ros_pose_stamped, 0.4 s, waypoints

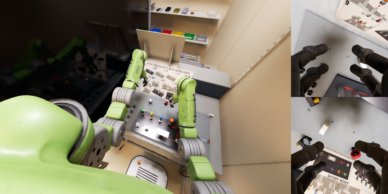R 566 -30 154, 22 -1 -98, -45 88 -11, 47, tips 18 -32 146, 18 32 146, -18 31 147, -18 -31 147. L 633 297 171, 0 0 -100, 41 -91 0, 37, tips 18 27 146, 18 -26 146, -18 -26 146, -18 26 146. Base. Camera 104 30 764, 56 23 -80, 39 -92 0
right_pose: {position: {x: 0.5664, y: -0.0301, z: 0.1539}, orientation: {x: -0.239, y: 0.965, z: -0.030, w: 0.105}}
right_gripper: {position: 0.0474}
right_thumb: {thumb_x: 0.0185, thumb_y: -0.0315, thumb_z: 0.1464}
right_index: {index_x: 0.0184, index_y: 0.0319, index_z: 0.1465}
right_middle: {middle_x: -0.0184, middle_y: 0.0311, middle_z: 0.1467}
right_ring: {ring_x: -0.0184, ring_y: -0.0312, ring_z: 0.1468}
left_pose: {position: {x: 0.6328, y: 0.2966, z: 0.1706}, orientation: {x: -0.977, y: -0.211, z: 0.000, w: 0.001}}
left_gripper: {position: 0.0367}
left_thumb: {thumb_x: 0.0181, thumb_y: 0.0265, thumb_z: 0.1463}
left_index: {index_x: 0.0184, index_y: -0.0262, index_z: 0.1465}
left_middle: {middle_x: -0.0184, middle_y: -0.0261, middle_z: 0.1460}
left_ring: {ring_x: -0.0184, ring_y: 0.0264, ring_z: 0.1461}
base: {forward: 0.0000, left: 0.0000, turn_left: 0.000}

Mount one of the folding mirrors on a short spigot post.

right_pose: {position: {x: 0.6422, y: -0.0971, z: 0.1358}, orientation: {x: 0.138, y: 0.966, z: -0.073, w: 0.207}}
right_gripper: {position: 0.0475}
right_thumb: {thumb_x: 0.0185, thumb_y: -0.0319, thumb_z: 0.1469}
right_index: {index_x: 0.0184, index_y: 0.0324, index_z: 0.1463}
right_middle: {middle_x: -0.0184, middle_y: 0.0306, middle_z: 0.1462}
right_ring: {ring_x: -0.0184, ring_y: -0.0314, ring_z: 0.1468}
left_pose: {position: {x: 0.6325, y: 0.2965, z: 0.1706}, orientation: {x: -0.977, y: -0.211, z: 0.000, w: 0.002}}
left_gripper: {position: 0.0366}
left_thumb: {thumb_x: 0.0181, thumb_y: 0.0266, thumb_z: 0.1463}
left_index: {index_x: 0.0184, index_y: -0.0257, index_z: 0.1464}
left_middle: {middle_x: -0.0184, middle_y: -0.0262, middle_z: 0.1461}
left_ring: {ring_x: -0.0184, ring_y: 0.0256, ring_z: 0.1461}
